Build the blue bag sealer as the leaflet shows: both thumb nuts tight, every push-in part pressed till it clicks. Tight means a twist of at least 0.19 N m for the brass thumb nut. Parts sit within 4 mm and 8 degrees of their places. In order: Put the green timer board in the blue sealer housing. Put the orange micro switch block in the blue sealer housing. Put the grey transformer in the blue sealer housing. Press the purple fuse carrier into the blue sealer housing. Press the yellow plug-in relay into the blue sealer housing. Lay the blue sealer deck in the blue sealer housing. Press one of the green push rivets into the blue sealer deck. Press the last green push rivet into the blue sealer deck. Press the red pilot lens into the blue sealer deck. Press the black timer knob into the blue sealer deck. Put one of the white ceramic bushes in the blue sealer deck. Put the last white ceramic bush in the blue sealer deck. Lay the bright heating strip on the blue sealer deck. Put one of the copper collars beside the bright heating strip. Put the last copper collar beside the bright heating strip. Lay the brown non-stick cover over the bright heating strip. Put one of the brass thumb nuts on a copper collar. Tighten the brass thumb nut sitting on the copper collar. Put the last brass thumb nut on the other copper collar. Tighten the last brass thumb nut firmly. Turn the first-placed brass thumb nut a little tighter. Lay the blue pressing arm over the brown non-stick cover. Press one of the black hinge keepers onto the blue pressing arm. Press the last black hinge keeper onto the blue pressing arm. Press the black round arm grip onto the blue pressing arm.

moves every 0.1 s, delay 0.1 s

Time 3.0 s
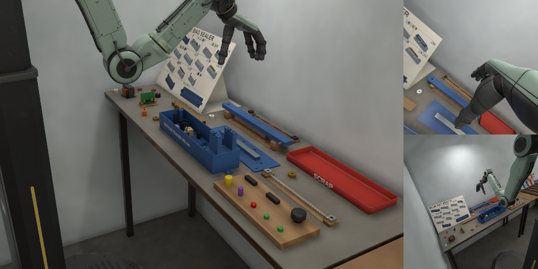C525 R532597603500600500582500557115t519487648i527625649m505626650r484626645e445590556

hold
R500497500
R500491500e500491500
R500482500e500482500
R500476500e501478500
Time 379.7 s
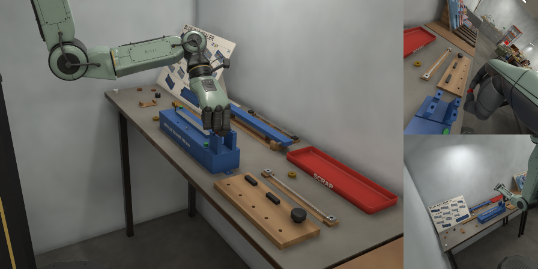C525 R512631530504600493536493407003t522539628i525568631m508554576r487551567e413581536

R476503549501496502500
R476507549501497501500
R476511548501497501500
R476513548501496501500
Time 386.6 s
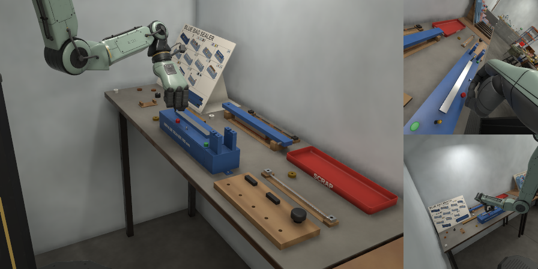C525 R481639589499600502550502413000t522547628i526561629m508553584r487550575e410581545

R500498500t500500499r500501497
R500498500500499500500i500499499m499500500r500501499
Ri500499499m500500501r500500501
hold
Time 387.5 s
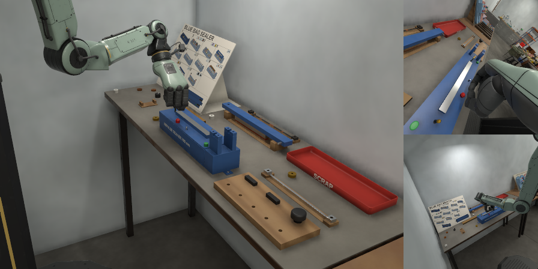C525 R481639589499600502551502414000t522546629i525564632m508553582r487550573e410581545

Rt498452514i497549510m500500507r500499506
Rt499461503i499535499r500499506
Rt500481498
Rt499491498
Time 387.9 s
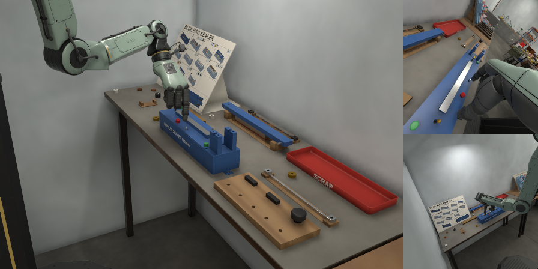C525 R481639589499600502551502414070t520497649i520618650m508553589r487548578e410581545

Rt499496499
R499498503500499500500t499505501i500494502
R495491517500494500500t500509501i500490501
R492485533500489500500t500513501i500488501
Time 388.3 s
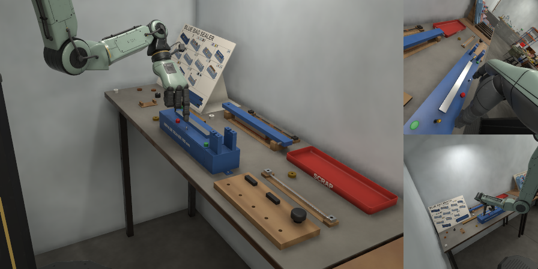C525 R481638590499600502551502414081t519488648i520624649m508553589r487548580e410581545

R490484540500486500500t500511500i500489500
R489486542500485500500t500511500i500491500
R489490542500485500500t500511500i500490500
R489493543500485500500t500511500i500489500
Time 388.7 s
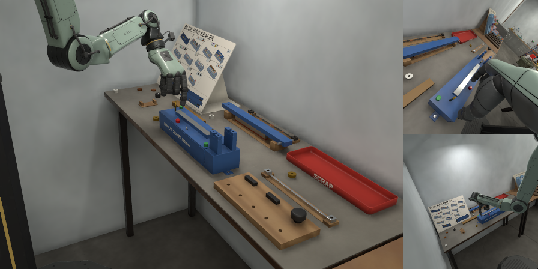C525 R477632606499600502567502426058t520504649i520608650m508553589r487548580e411580551

R489495543500485500500t500511500i500489500
R489495543501485500500t500510500i500489500
R489495543501485500500t500509500i500489500
R489495544501484500500t500509500i500494500
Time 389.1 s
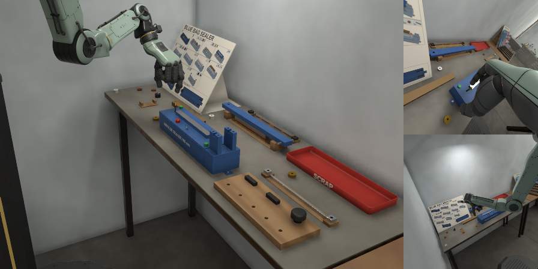C525 R472629625499600501582501443038t520517649i520595650m508553589r487548580e412578560

R489495544501484500500t500508500i500495500
R489494543500485500500t500503500i500496500
R489494543500485500500t500503500
R489495543501484500500t501507498i501491498m500500499r500500499
